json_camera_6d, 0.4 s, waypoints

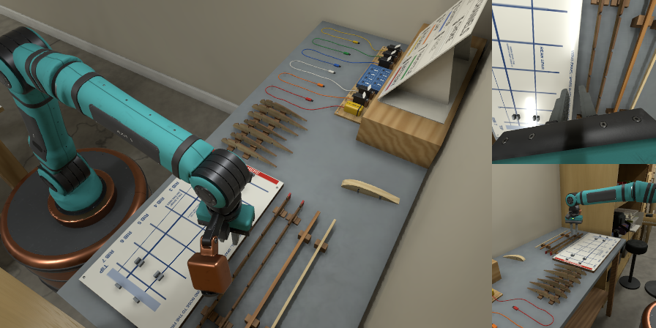R -38 167 807, 3 63 78, 96 19 -20, 20. Camera 823, -4 -63 -77
{"arm": {"position": [-0.038, 0.167, 0.807], "rotation": [0.273, -0.752, 0.600, 0.961, 0.192, -0.197], "gripper": 0.020}}

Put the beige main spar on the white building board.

{"arm": {"position": [0.011, 0.199, 0.849], "rotation": [0.546, -0.663, 0.512, 0.837, 0.405, -0.368], "gripper": 0.020}}
